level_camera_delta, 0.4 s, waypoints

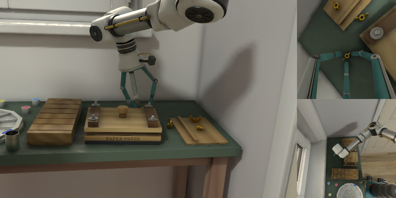R 1 359 1033, 27 95 13, -86 30 -42, 36, tips 0 -24 200, 21 13 200, -21 12 200. Base. Camera 380, 2 30 95, 100 -5 0

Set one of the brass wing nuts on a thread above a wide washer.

R504500502485500532499t500501500i500500500m501499500 B500500500
